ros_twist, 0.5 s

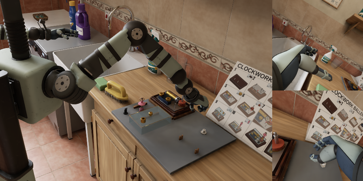R 483 -566 90, 26 18 -95, 60 -80 1, 22, tips 13 22 104, 20 56 105, 6 56 105, -9 34 56. L 534 201 271, 19 -97 -15, -98 -19 0, 81, tips 13 10 103, 18 -89 104, 3 -89 105, -11 -90 102. Base. Camera -514 -808 761, 75 42 -51, 50 -86 3

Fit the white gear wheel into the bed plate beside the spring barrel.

right_twist: {linear: {x: -0.073, y: -0.088, z: -0.028}, angular: {x: -0.23, y: 0.45, z: -0.76}}
right_gripper: {position: 0.016}
right_thumb: {thumb_x: -0.001, thumb_y: 0.000, thumb_z: 0.000}
right_index: {index_x: -0.002, index_y: 0.001, index_z: 0.000}
right_middle: {middle_x: 0.000, middle_y: 0.001, middle_z: 0.000}
right_ring: {ring_x: 0.002, ring_y: 0.000, ring_z: 0.000}
left_twist: {linear: {x: 0.000, y: 0.001, z: 0.000}, angular: {x: 0.00, y: 0.00, z: 0.00}}
left_gripper: {position: 0.081}
left_thumb: {thumb_x: 0.000, thumb_y: 0.000, thumb_z: 0.000}
left_index: {index_x: 0.000, index_y: 0.000, index_z: 0.000}
left_middle: {middle_x: 0.000, middle_y: 0.000, middle_z: 0.000}
left_ring: {ring_x: 0.000, ring_y: 0.000, ring_z: 0.000}
cmd_vel: {linear: {x: 0.000, y: 0.000}, angular: {z: 0.000}}
